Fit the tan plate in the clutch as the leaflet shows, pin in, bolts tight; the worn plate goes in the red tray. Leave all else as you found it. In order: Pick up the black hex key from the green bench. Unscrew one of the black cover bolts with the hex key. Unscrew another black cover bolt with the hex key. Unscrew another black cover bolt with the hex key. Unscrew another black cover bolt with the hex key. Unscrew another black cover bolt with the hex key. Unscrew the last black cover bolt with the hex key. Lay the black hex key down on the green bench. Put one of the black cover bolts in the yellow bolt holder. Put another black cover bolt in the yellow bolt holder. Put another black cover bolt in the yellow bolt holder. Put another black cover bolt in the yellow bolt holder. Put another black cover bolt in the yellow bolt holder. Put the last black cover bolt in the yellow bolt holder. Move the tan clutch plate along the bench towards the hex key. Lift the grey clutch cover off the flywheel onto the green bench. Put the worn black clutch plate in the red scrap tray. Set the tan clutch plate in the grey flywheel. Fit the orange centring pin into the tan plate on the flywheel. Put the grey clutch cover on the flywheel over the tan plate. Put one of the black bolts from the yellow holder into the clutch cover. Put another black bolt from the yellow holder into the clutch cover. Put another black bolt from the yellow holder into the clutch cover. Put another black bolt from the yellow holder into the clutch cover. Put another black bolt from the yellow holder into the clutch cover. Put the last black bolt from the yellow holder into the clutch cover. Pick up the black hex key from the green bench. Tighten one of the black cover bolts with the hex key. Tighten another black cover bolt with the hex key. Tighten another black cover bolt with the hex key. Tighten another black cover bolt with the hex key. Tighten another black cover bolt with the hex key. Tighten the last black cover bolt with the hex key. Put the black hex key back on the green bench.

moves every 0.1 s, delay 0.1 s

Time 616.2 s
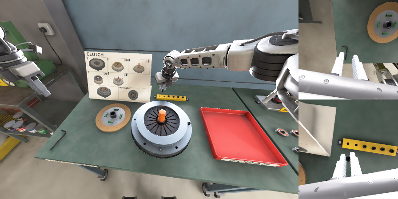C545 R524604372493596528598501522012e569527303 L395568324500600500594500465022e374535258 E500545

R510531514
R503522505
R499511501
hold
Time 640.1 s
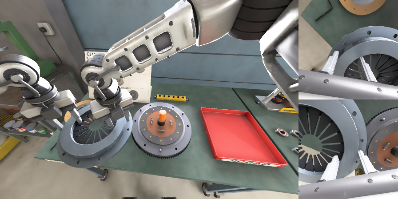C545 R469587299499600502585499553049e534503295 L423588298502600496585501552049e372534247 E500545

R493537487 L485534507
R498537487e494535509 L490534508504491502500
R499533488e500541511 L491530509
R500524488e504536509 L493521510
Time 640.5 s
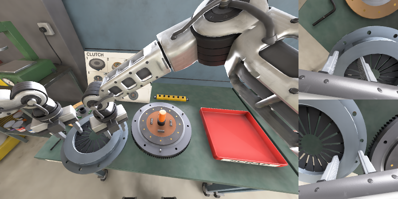C545 R465605298499600503584499554049e529517298 L419606297502600496585501553049e371537246 E500545

R501515488e503525505 L494512510
R501505488e504514503 L494501510
L494494510
R502494489
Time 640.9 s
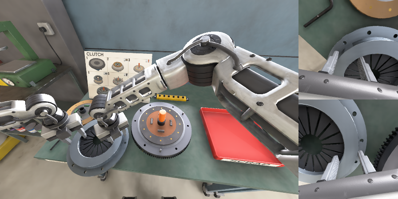C546 R465613298499600503584499554049e530525299 L419613297501600496585501553049e372538247 E500545

hold
R502496488 L495493511
R502499488 L495496511
R502503488e503511502 L494500510
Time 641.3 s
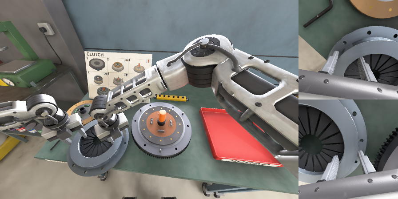C546 R465614298499600503584499554049e529525299 L419614297502600496585501553049e372538247 E500545

R501505488e502515502 L494502510
R501505489e501511501 L495502510
R500501493497496500500e500508501 L497498508504495502500
R497497495497499499500 L499497505504498501500
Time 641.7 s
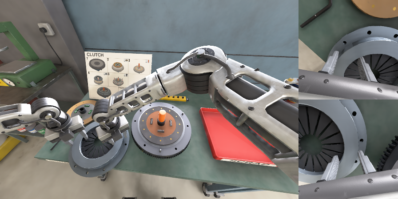C545 R465617299499600502584499554048e530531300 L418617297500600497585501553049e372539249 E500545

R497498496497499499500 L499497504504499501500
R497498495498497500490
R497498495499496501490
R497498495499496501490
hold
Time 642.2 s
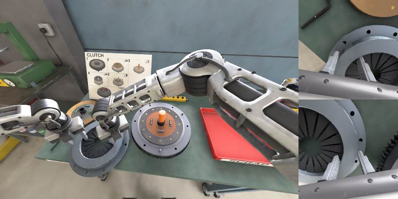C545 R465617299500600501586499550046e529532300 L418618297499600498586501551047e372539248 E500545

hold
L500500500500500500500
hold
L500500500500498500490
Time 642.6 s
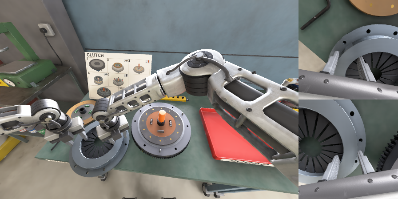C545 R465617299500600501586499550046e529532300 L418618296499600498587502549045e372539248 E500545

L500500501501497500490
L500500500500500500490
R497498494
L500500501500497500490
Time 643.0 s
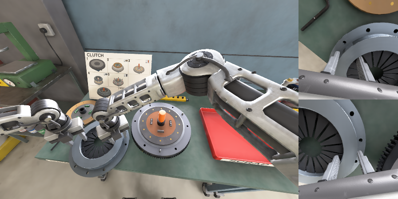C545 R465617299500600501586499550045e530532300 L418618296499600497589502546043e372539248 E500545

L500500501501496500490
L500500501501496500490
R497498494498495500530 L500500501500496500532
hold
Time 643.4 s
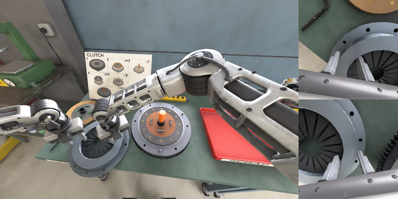C545 R465617299500600501586499550045e530532300 L418618296499600497589502546045e372539248 E500545

L500500501
hold
hold
hold
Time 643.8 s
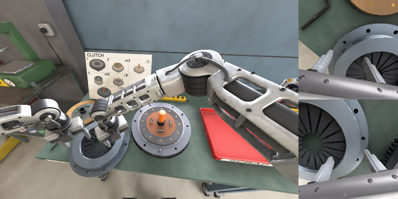C545 R464617298500600499584500554075e529532300 L418618296499600497587502548075e372539248 E500545

R500493500 L500491503501500500500
R500486500501500501500 L500482505502500500500
R500483500 L500480504502500500500
R500485500 L500484502
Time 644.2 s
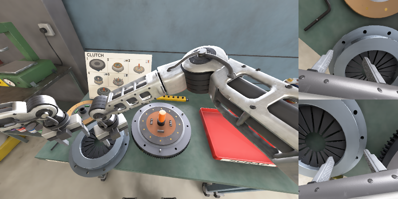C545 R464612298499600500584500554075e530529300 L418612298500600500587501549075e371538247 E500545

R500492500 L500491500501500500500
L500497500
hold
hold
R502490501500500500478 L496499510500500500479
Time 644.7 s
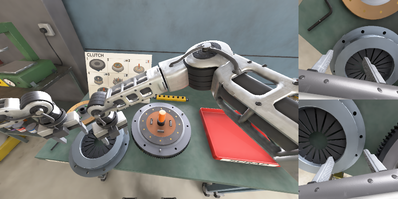C545 R464610298499600500584500554075e531527300 L418609298499600501587500549075e371537246 E500545

R505480501 L491498521
R512469503 L486497535
R520462505 L482497546
R532463507 L479496553500500499500
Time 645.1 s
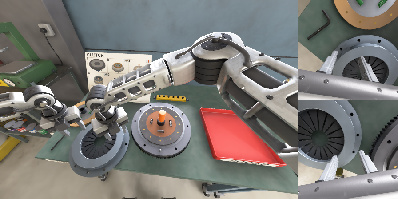C545 R468600299499600501584500554053e538519302 L414609309500600500587500549054e373539254 E500545

R542467509 L477496555
R547471510 L478496553500500500500e515503533
R549474511 L481497548e517502533
R550475511 L486502535e515504526
